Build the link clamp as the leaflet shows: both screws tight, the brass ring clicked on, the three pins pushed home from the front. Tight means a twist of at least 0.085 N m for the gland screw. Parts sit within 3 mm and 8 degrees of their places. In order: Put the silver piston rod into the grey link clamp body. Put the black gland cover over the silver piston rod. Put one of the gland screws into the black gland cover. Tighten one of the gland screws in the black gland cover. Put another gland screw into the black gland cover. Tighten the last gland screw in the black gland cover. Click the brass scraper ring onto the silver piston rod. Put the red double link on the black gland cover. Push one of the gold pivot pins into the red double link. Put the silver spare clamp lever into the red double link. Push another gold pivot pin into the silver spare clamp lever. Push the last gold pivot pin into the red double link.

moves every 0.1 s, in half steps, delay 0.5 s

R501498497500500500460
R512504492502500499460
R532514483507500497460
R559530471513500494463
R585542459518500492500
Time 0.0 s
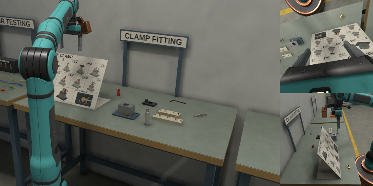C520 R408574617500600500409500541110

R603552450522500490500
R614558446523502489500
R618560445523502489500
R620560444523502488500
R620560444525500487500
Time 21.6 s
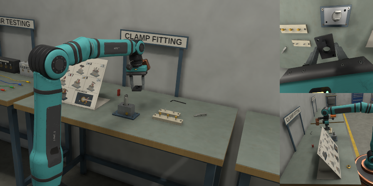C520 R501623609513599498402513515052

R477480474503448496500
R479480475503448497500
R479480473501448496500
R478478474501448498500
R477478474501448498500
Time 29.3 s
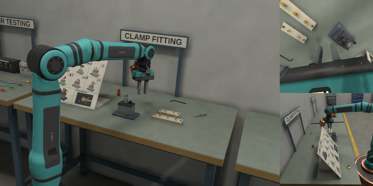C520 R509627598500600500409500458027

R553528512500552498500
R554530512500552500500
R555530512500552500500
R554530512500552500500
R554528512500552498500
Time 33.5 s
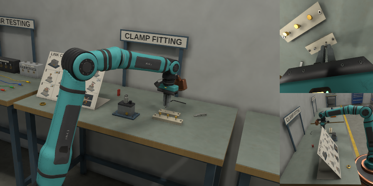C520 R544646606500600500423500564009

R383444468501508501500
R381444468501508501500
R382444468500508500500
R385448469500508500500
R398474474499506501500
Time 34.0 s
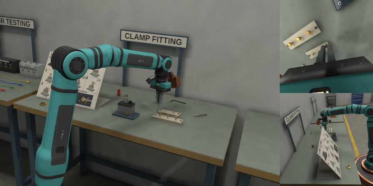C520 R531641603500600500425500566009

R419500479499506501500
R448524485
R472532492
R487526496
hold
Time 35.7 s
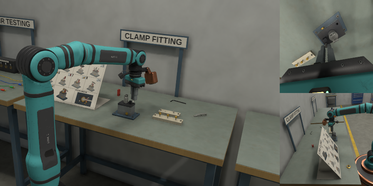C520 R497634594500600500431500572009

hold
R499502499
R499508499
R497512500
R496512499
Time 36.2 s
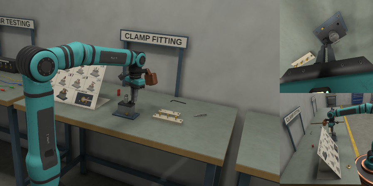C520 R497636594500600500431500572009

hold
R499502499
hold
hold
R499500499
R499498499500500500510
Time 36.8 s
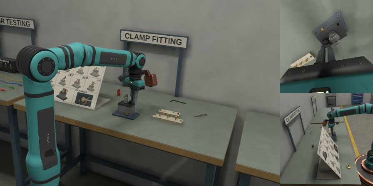C520 R497638594500600500431500572009

R499498499500500500506
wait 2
R497496497
R494496492
R494498486
R505498491
R520498502
R517498517
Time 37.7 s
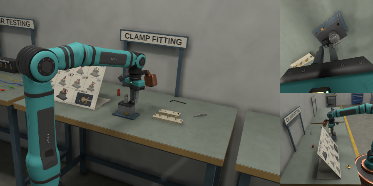C520 R497638594500600500431500572018

R505498521
R480498509
R462498494
R471498478
R491498475
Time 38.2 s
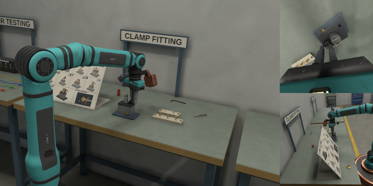C520 R497638593500600501431500572015

R519498488
R540498505
R529498519
R506498522
R476498508
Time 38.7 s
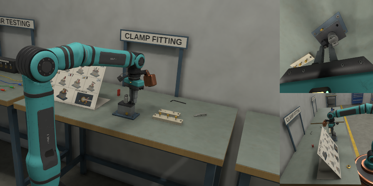C520 R495638593501600500431500572015

R457498493
R468498478
R491498475
R521498490
R540498505
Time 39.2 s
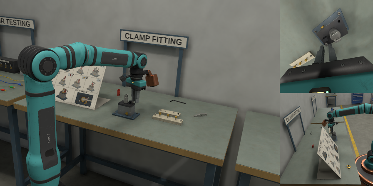C520 R499638595500600500431500572014

R529500519
R506498522
R476498508
R457498493
R468498478
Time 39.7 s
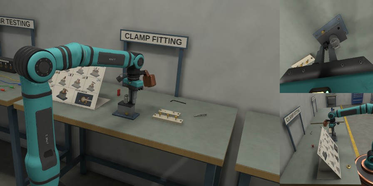C520 R496638592501600500431500572014

R491498475
R521498490
R540498505
R529498519
R506498522
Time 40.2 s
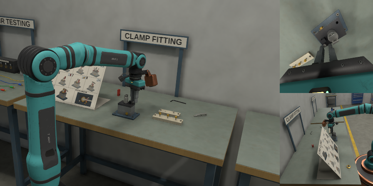C520 R496638594501600500431500572016

R476498508
R457498493
R468498478
R491498475
R521498490
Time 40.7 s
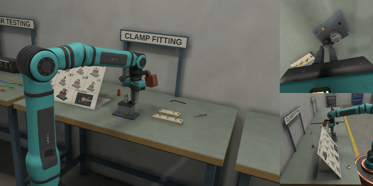C520 R498638594500600501431499572015

R540498505
R529498519
R506498522
R476498508
R457498493
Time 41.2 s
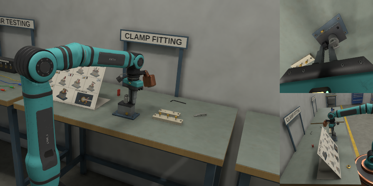C520 R495638592501600500431500572014

R468498478
R491498475
R521498490
R540498505
R529498519
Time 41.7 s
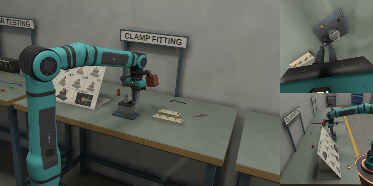C520 R497638595500600500431500572015

R505498521
R476498508
R457498493
R468498478
R491498475
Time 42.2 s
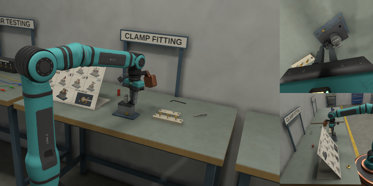C520 R497638593500600501431500572016

R521498490
R540498505
R529498519
R506498522
R478498509
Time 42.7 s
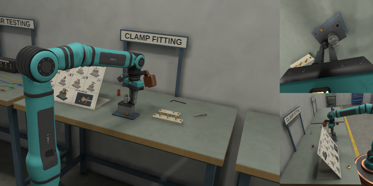C520 R495639593501600500431500572015

R457498493
R468496478
R492496473500500500500
R519496488
R538498503
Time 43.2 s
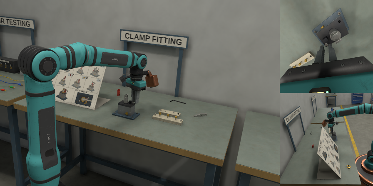C520 R499638595500600501431499572014

R529500519
R506498522
R480498512
R460498495
R473496488
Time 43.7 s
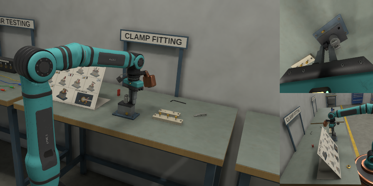C520 R496638592500600500431500572014

R495496487
R508498497501492501500
R511498500501482501500
R503498500500470500500
R499496499500460500500
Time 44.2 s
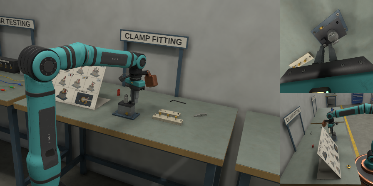C520 R497639595500600500431500572016

R497498500500456500500
R497498500500458500500
R497498500500466500500
R497498499500476500500
R497498499500486500500
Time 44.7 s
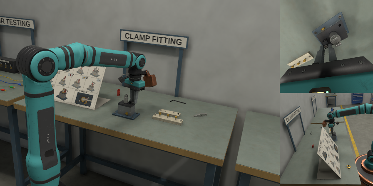C520 R497638594500600500424500565014

hold
hold
hold
R499496498500500500485
hold
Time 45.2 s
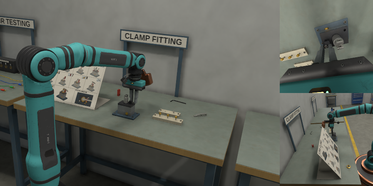C520 R497638594500600500410500544014

hold
hold
R499498498500502500500
R499498498500514500500
R499498498500530500500
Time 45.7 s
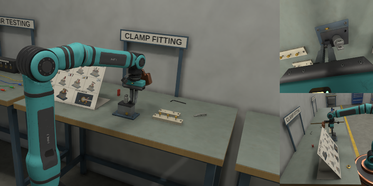C520 R497639594500600500409500543009

R501498497500542500500
R501498497500548500500
R501498497500550500500
R500498497500550500500
R500498497500550500500
R500498497500550500500
R500498497499550499500
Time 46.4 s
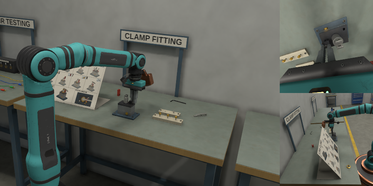C520 R497638594500600500417500556008

R500498497498548499500
R499498497500536500500
hold
hold
hold
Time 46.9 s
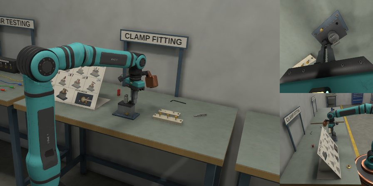C520 R497638594499600500441499581008

hold
R499498497501502498510
R499498497501500498507
hold
R498496499500500500500
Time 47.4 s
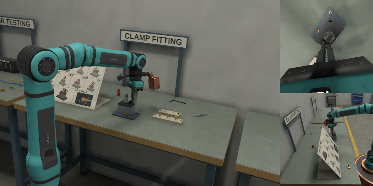C520 R497638594499600500457500590008

hold
hold
R498498499
hold
hold
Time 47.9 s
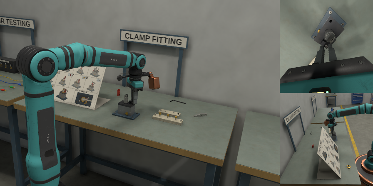C520 R497639593500600500457500590015

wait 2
R503476499
R513458500500502500500
R549462503500508500500
R587484507500514500500
R620512512500520500500
R633528515500522500512
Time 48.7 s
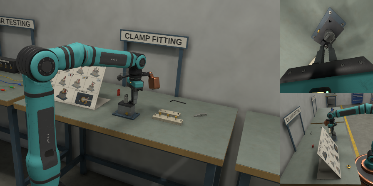C520 R497638593500600500458500591015

R636534515500522500500
R636536513501522498500
R637536513501522498500
R636536513499522498500
R627534512499522498500
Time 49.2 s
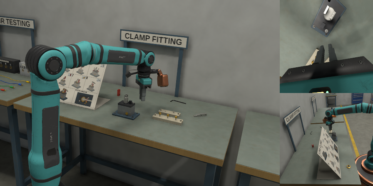C520 R514636595499600500466500594023

R612530511500520498500
R588522509500514498500
R564514506500510498500
R538508503
R516504502500504500500
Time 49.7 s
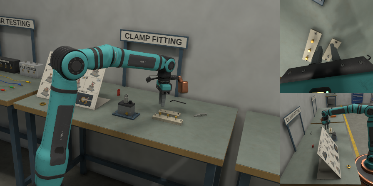C520 R541643598499600500481500598027

hold
hold
R498496500
hold
hold
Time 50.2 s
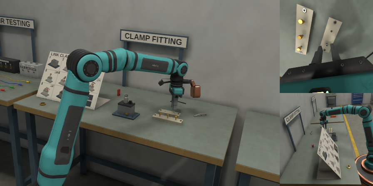C520 R554647600500600500488500599027

hold
R496496500
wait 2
R496508500
R496522500
R496528500
R496524500
R496514500
hold
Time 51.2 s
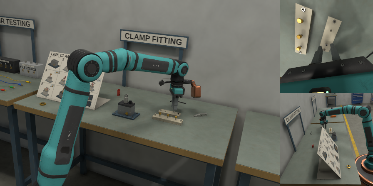C520 R554647600500600500489500599027

R498500500
R498498500500500498473
hold
hold
hold
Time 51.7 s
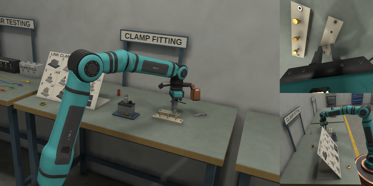C520 R554652600500600500489500599027

R498494498
R498484498
R498472498
R498466500
R498466500
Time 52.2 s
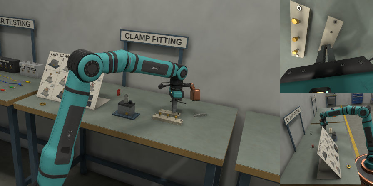C520 R554652600500600500489500599008

hold
hold
hold
hold
R478484498
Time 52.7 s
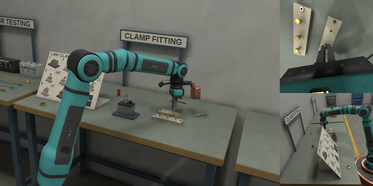C520 R554648600500600500489500599008

R454470495
R422452491
R401440489
R387434486
R379430485
R377428485500498502500
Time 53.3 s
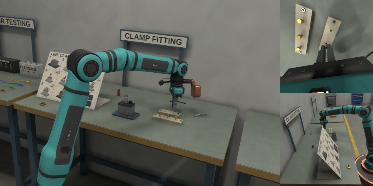C520 R553646600500600500489500599008

R377426487
R375426486
R375428486
R375426485
R375428485
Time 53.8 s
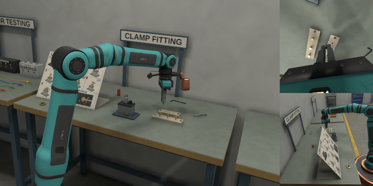C520 R533634598501600500489500599008

R375428485
R375432485
R373454487
R379484488500498500500
R403538489
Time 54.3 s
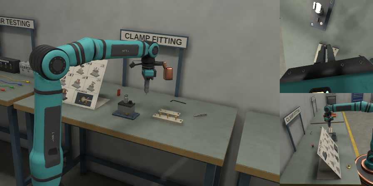C520 R511621595500600500488500599008

R436582493
R466608494
R486608498
R494588497
R498564498
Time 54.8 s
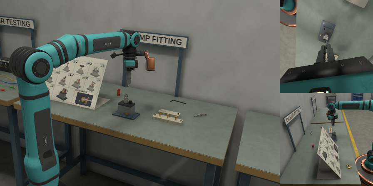C520 R484611593501600500488500599008

R498536498
hold
R498504498
hold
hold
